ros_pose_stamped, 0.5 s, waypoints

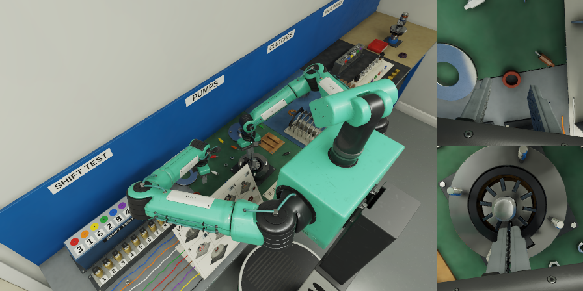R 497 -154 83, -23 7 -97, 27 96 0, 3. L 546 133 140, 0 0 -100, -94 34 0, 45. Base. Camera -68 572 1273, 47 -42 -77, -69 -73 -2
right_pose: {position: {x: 0.4974, y: -0.1541, z: 0.0825}, orientation: {x: -0.137, y: -0.983, z: -0.018, w: 0.120}}
right_gripper: {position: 0.0031}
left_pose: {position: {x: 0.5455, y: 0.1333, z: 0.1402}, orientation: {x: -0.574, y: 0.819, z: 0.000, w: 0.002}}
left_gripper: {position: 0.0454}
base: {forward: 0.0000, left: 0.0000, turn_left: 0.000}

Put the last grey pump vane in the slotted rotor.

right_pose: {position: {x: 0.4983, y: -0.1543, z: 0.0785}, orientation: {x: -0.137, y: -0.983, z: -0.018, w: 0.120}}
right_gripper: {position: 0.0000}
left_pose: {position: {x: 0.5460, y: 0.1335, z: 0.1400}, orientation: {x: -0.574, y: 0.819, z: 0.000, w: 0.002}}
base: {forward: 0.0001, left: -0.0002, turn_left: 0.000}
